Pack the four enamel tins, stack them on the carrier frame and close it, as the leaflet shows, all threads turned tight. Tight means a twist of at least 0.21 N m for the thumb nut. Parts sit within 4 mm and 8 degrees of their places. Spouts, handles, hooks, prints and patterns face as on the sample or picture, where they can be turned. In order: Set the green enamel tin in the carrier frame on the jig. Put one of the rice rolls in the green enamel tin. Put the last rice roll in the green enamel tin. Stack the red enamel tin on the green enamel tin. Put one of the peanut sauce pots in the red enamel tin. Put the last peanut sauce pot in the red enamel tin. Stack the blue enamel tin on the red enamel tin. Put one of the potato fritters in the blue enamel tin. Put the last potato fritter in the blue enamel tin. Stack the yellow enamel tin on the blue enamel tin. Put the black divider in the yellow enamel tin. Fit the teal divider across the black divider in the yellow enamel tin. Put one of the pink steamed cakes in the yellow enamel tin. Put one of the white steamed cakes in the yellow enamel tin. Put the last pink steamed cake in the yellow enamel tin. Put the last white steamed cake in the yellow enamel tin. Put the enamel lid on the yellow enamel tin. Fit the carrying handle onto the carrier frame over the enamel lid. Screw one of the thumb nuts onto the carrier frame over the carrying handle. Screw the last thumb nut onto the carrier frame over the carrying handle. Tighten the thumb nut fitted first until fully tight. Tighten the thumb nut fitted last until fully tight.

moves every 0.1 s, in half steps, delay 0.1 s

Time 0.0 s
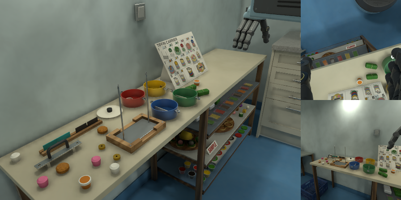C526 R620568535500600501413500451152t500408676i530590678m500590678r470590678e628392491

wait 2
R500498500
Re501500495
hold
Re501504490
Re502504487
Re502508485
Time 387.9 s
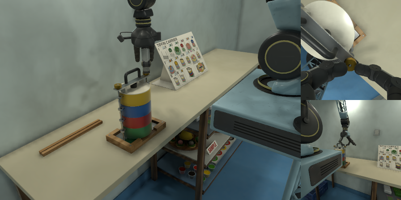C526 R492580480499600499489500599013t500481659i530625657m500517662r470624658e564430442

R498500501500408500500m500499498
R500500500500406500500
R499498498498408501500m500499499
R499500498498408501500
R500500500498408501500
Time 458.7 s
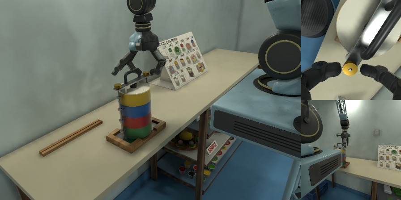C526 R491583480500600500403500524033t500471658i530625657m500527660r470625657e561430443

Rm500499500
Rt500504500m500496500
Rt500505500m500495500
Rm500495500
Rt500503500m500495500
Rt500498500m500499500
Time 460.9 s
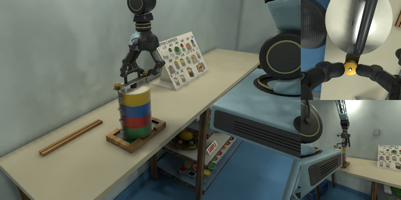C526 R491583480500600500415500552019t500477657i530597676m500519659r470601674e560430441

R500500500500528500500r500497501
R500500500500528500500
R501500502501528502500
R501500502501524502500
R501500502500516500500
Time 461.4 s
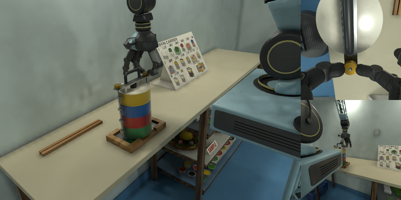C526 R491583480500600500430500571019t500477657i530594676m500519659r470595676e560430440

R500502500502512499500
R500502500503510501500
R500500500501510502500
R498500501500512500500
R499502503500512500500
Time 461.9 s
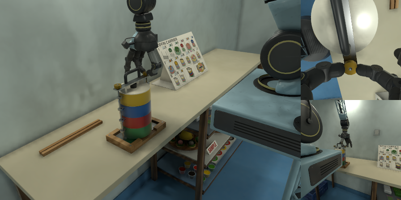C526 R492583480500600500437500578019t500477657i530594676m500519659r470595676e559430440

R500502500501512502500
R500500500501510502500
R500500500501510502500
R498502501500512500500
R499502503500512500500
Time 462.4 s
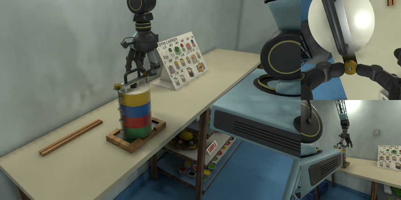C526 R492583480500600500444500583019t500477657i530594676m500519660r470595676e559430439

R499500503503512501500
R500500500503512501500
R500502500501512502500
R498502501500510500500
R498500501500510500500
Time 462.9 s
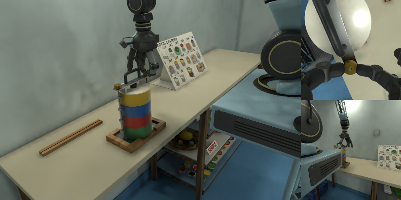C526 R492583480500600500451500587019t500477657i530594676m500519660r470595676e559430439

R500500500500498500500
hold
hold
hold
hold
R500500500501506502500
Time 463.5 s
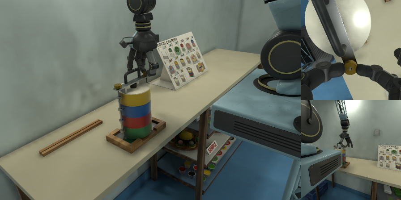C526 R492583480500600500451500587019t500477657i530594676m500519660r470595676e559430439

R500500500501510502500
R500500500500510500500
R500500500500510500500
hold
hold
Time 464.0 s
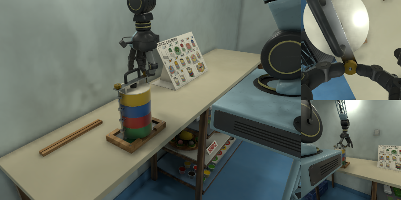C526 R492583480500600499456501590019t500477657i530594676m500519660r470595676e559430439

R500500500502504499500
R500500500502506499500
R500500500501506502500
R500500500501506502500
hold
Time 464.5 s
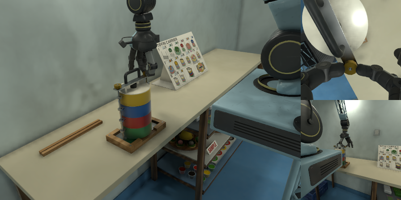C526 R492583480500600499458500591019t500477657i530594676m500519660r470595676e559430439

hold
Rt500511495m500481490
Rt500504498m500493497
Rt500499500m500499500
Rm500501500
Rt500499500
Rt500499500m500501500
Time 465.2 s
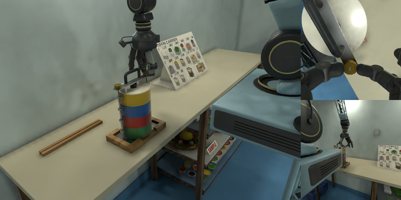C526 R491583480500600500460500592022t500475657i530594676m500521660r470595676e559430438

Rt500497500m500502500
Rt500493501i500510495m500507500r500510495
Rt500492501i500517491m500508499r500519489
Rt500495501i500517491m500505500r500520488
Rt500499500i500516490r500519487
Rt500502500i500515489m500499500r500513490
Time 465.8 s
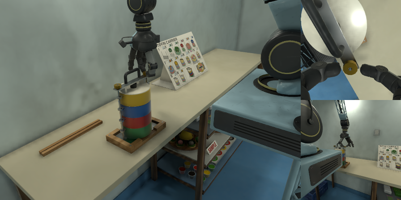C526 R492583480500600500460500592036t500469658i530608669m500528660r470610668e559430438

Rt500502500i500512491m500499500r500509493
Rr500505496
Ri500503497r500503498
Ri500501499
Ri500503498
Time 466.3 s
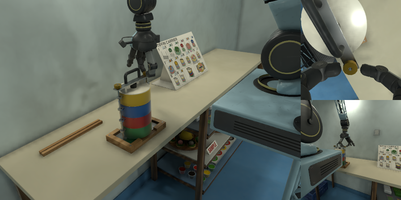C526 R492583480500600500460500592034t500470658i530623659m500528660r470624657e559430438

R501494502i500504496
R501488502i500502498
R500478500i500501499
R500476500
R500482500
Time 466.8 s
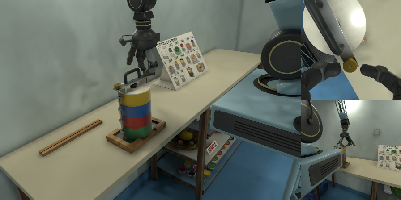C526 R492581480500600500460500592034t500470658i530625657m500528660r470625657e560430438

hold
hold
hold
R502480499t500496500m500504500
R506458499t500493500m500507500
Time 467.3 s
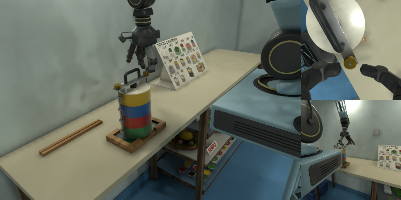C526 R492579480500600500460500592034t500470658i530625657m500528660r470625657e562429437

R516436492t500490506m500510506
R528426488t500488511m500511511
R537424484t500488515m500512515
R542432484t500488513m500506510
R540444485m500506508
